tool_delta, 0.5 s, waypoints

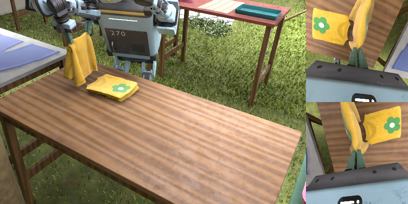R -406 597 1480, 13 97 23, 89 -1 -45, 3. L -338 594 1613, -12 96 -24, -89 0 45, 5. Base. Camera 881, 1 54 84, 100 -3 0

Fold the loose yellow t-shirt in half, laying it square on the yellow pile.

R498503523500499500497 L491496521500501500495 B500500500
